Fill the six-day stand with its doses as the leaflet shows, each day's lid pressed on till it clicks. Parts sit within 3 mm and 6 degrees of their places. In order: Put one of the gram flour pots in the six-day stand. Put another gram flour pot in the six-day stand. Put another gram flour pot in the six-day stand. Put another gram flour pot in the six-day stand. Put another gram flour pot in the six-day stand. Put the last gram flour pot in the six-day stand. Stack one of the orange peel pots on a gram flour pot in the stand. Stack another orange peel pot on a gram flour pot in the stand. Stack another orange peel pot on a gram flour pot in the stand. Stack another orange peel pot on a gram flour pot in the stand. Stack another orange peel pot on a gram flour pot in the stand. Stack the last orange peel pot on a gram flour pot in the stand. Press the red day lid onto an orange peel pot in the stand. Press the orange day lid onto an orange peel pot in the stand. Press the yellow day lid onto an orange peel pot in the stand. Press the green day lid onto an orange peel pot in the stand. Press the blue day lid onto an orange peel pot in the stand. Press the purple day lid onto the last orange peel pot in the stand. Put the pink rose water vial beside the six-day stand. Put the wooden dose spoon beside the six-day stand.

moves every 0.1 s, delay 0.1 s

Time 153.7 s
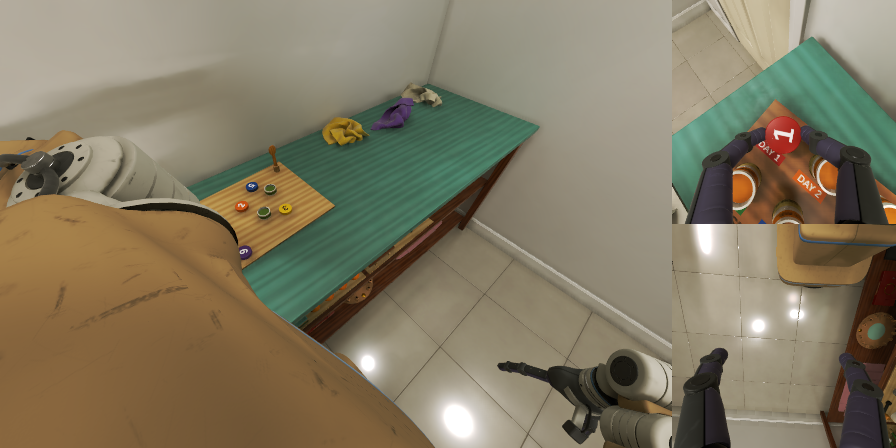C552 R607655258500600500433500575126t500426646i500574647e566604205 L300630304452588497493500600035t500525646i500474646e386549305 E548551

L501506499
L501508499
L501510499
L501510499500500499500
L501508499
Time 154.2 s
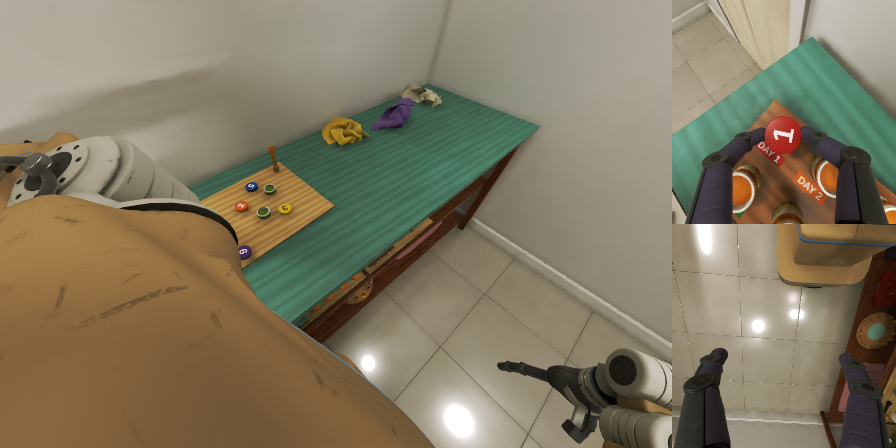C552 R606656259500600500433500575126t500426646i500574647e565604206 L299630305451587497494500600034t500525645i500474646e385550304 E548551

L501503499
L501498499
L501498499
hold
hold
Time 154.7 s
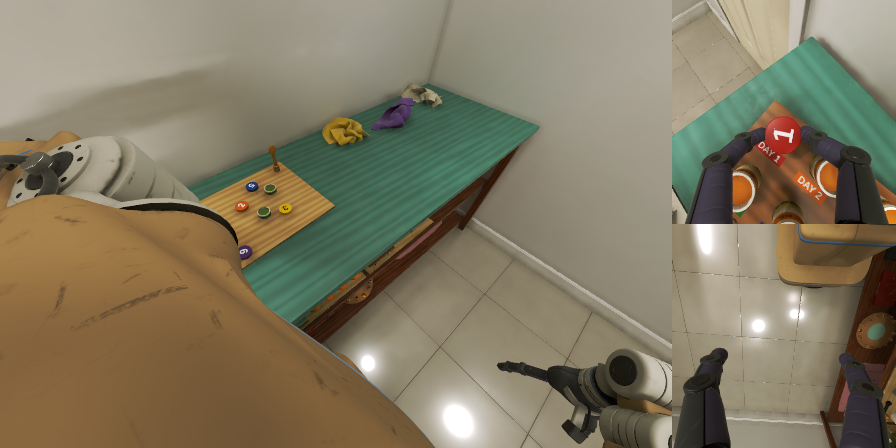C552 R607655258500600500433500575126t500426646i500574647e566604205 L300630304452588497494500600035t500525645i500474646e386549305 E548551

hold
L501499499500499500500t500485495i500523492
L501498499500498500500t500495499i500508498
L501498499500497500500t500501500i500499500
L501498499500497500500t500503500i500497500
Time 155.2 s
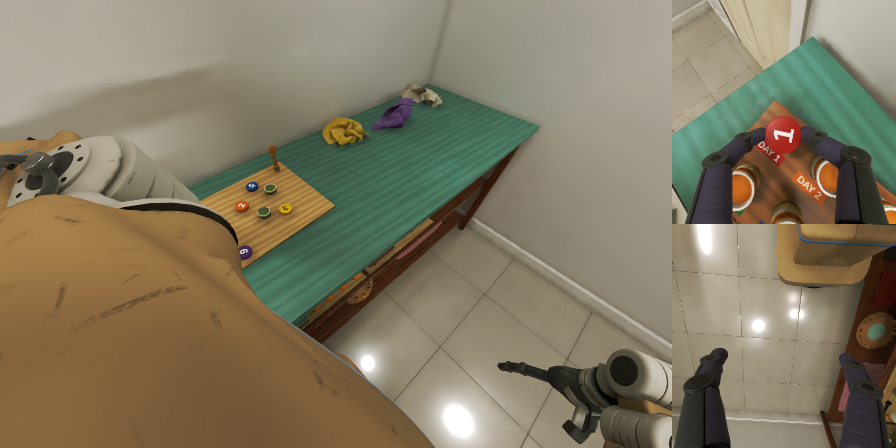C552 R607655258500600500434500575126t500426646i500574647e566604205 L301630304452588496492500600036t500526646i500473646e386549306 E548551

L501497499501497500500t500505500i500495500
L501494499t500513500i500488500
L503483500500502500500t500511500i500490500
L508473503500505500500t500507500
L524475512500504499500i500498500
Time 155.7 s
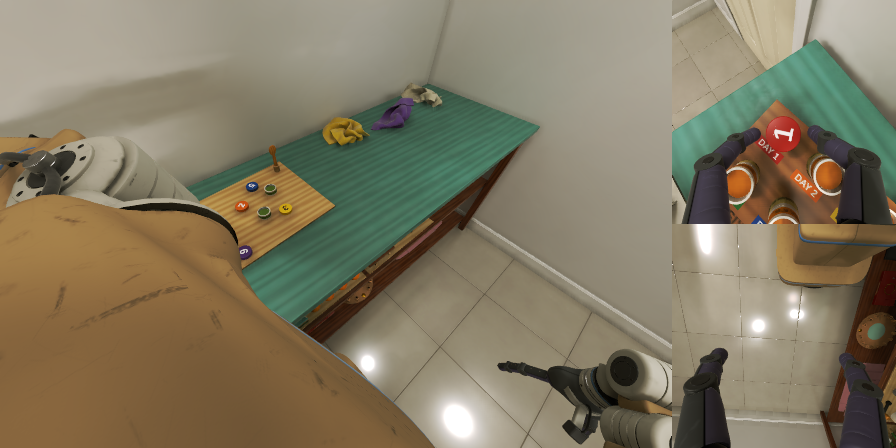C552 R607655258500600500433500575126t500426646i500574647e566604205 L301627304452588495490500599058t500538646i500463647e387547308 E548551

L540482520
L548487525500499498500
L549492526
L549494527499499498500
L549495527499499498500
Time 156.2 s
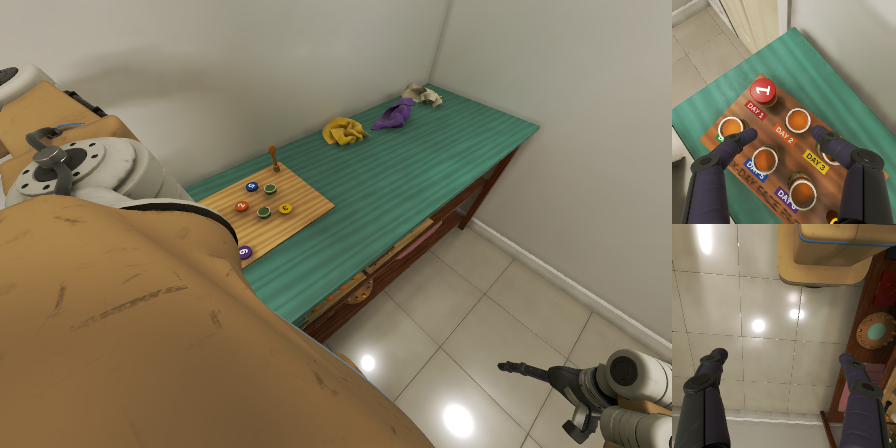C552 R607655258500600500433500575126t500426646i500574647e566604205 L320618315453588497493499600062t500540646i500461647e401539333 E548551

L548495526500498497500
L549496527e544497529
L547497528500499498500e544499525
L547497529499499498500
L547497529499499497500
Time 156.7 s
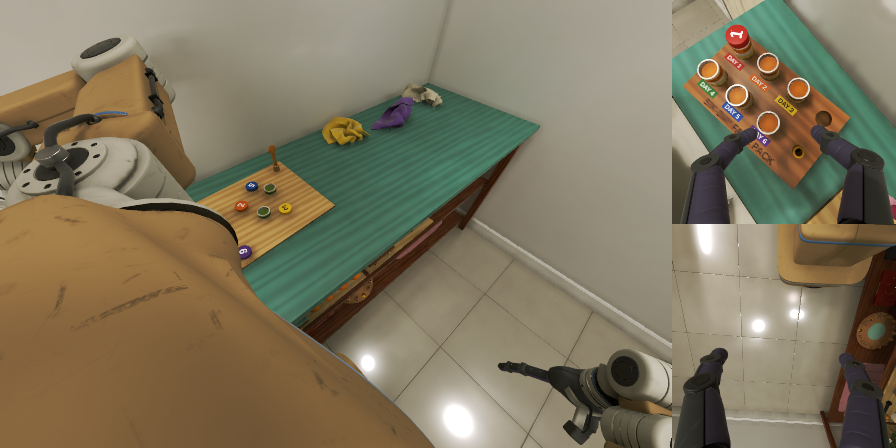C552 R607655258500600500434500575126t500426646i500574647e566604205 L346616330455589497491499600062t500540646i500461647e425536350 E548551

L547497528500499497500
L545497528
L546498530500498498500
L547500531
L545501530500499498500
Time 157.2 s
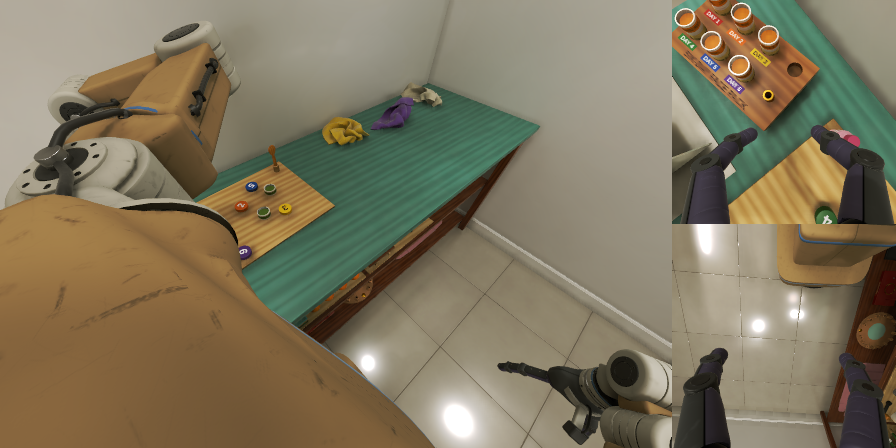C552 R606655258500600500433500575126t500426646i500574647e565604205 L371615346458591496489500599062t500540646i500461647e450533357 E548551

L544504530500499498500
L543508530
L542511530500499499500
L541513530501499498500
L542514531501499498500
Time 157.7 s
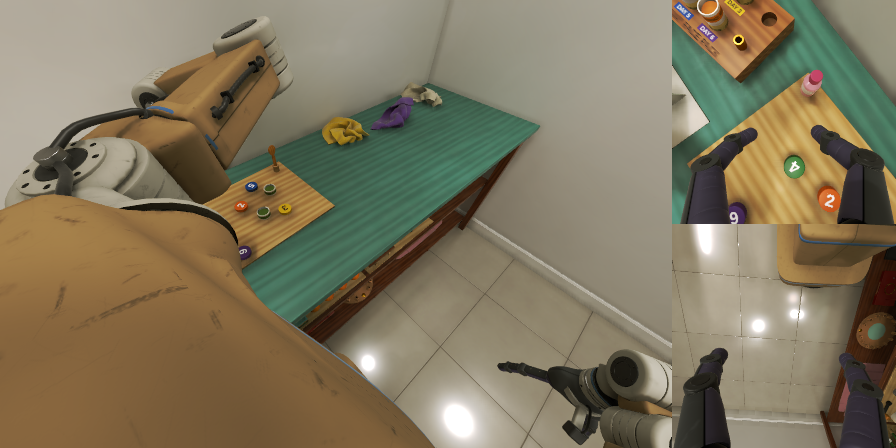C552 R606655258500600500433500575126t500426646i500574647e565604205 L395619363460592495487500599062t500540646i500461647e471533355 E548551

L542514531
L542515532500499498500
L540515530
L533516525
L524516518501500499500
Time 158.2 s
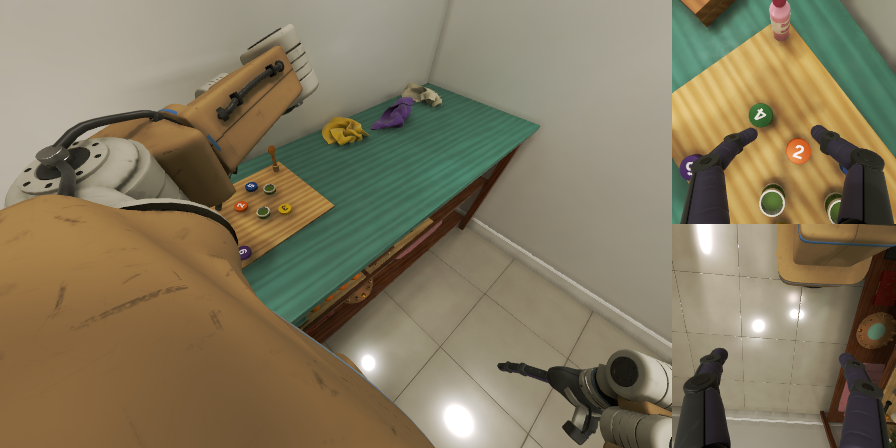C552 R606655258500600500433500575126t500426646i500574647e565604204 L417628380463593494485500599062t500540646i500461647e480535352 E548551

L513510509
L504502502501500499500
hold
hold
hold
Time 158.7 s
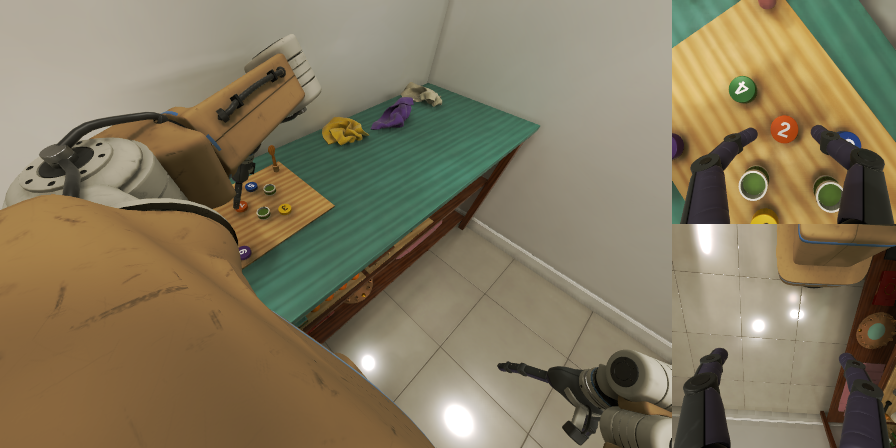C552 R606655258500600500433500575126t500426646i500574647e565604204 L424633385464593494485500599062t500540646i500461647e480537352 E548551

hold
L499498498
hold
L499498498
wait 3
L500509498t500495500i500505500
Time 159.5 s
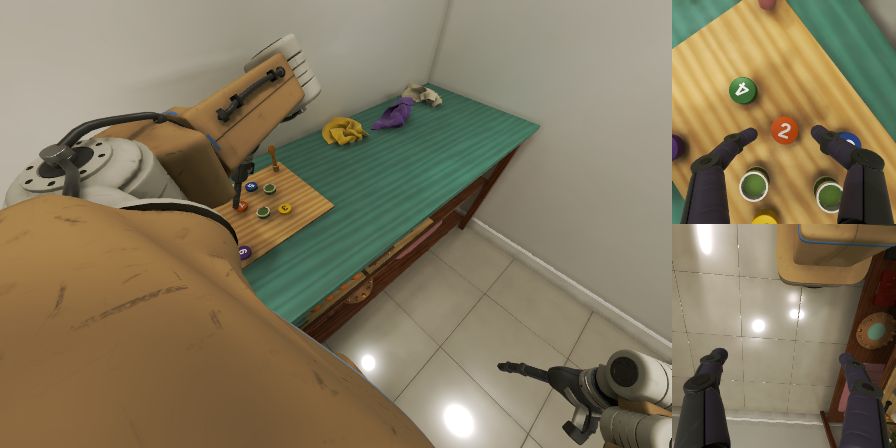C552 R606655258500600500433500575126t500426646i500574647e565604204 L423633385464593495485500599062t500540646i500461647e480537352 E548551

L500519498
L500522499t500495500i500505500
L500519499t500495500i500505500
L500511499t500495500i500505500
L500503498t500495500i500505500
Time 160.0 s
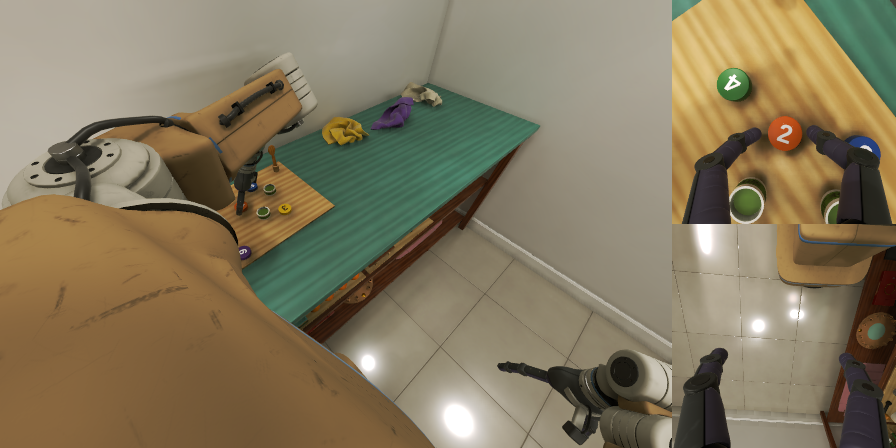C552 R606655258500600500433500575126t500426646i500574647e565604204 L423642385464593494485500599050t500534646i500466647e478544352 E548551

Lt500495500i500505500
Lt500495500i500505500
L500498499t500495500i500505500
Lt500498499i500503499
Lt500496499i500509498
Lt500494498i500511497
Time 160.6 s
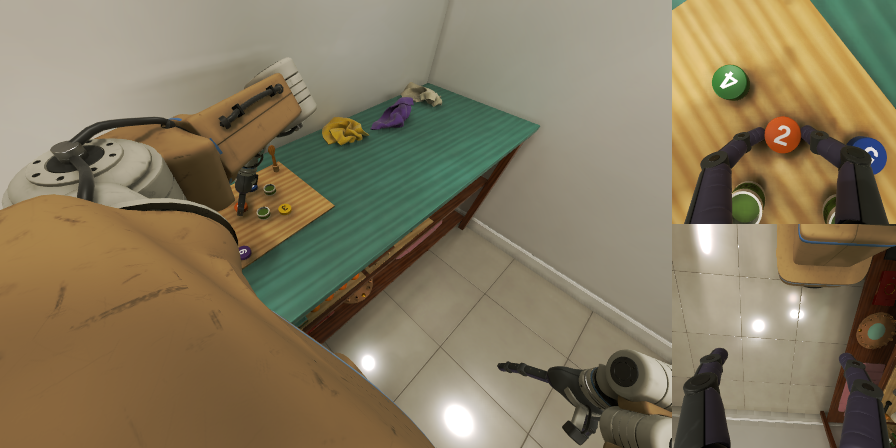C552 R606655258500600500433500575126t500426646i500574647e565604204 L423643385464593495485500599039t500527646i500472647e478545353 E548551

L500495499
L500482498t500493498
L497469496i500510498
L484464489
L470466482500501500500e494479502
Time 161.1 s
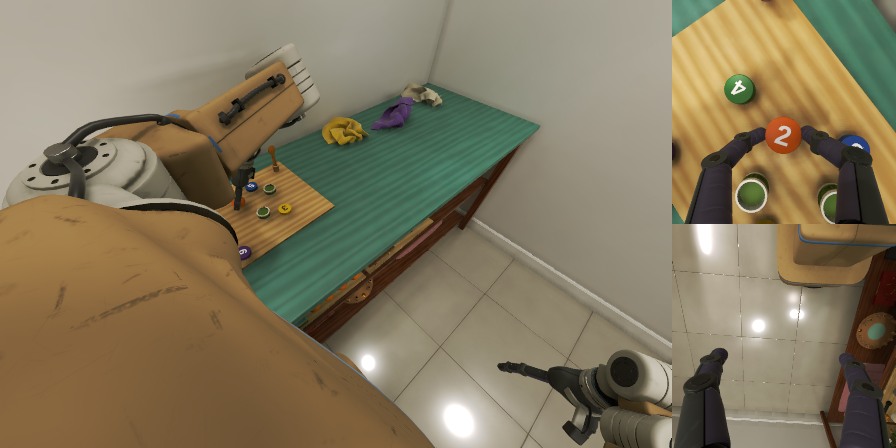C552 R606655258500600500433500575126t500426646i500574647e565604204 L422635384464593495485499599037t500527646i500473646e479540352 E548551

L461471477500502500500
L457476474
L455478472499501500500
L455479472500502500500
L455481472
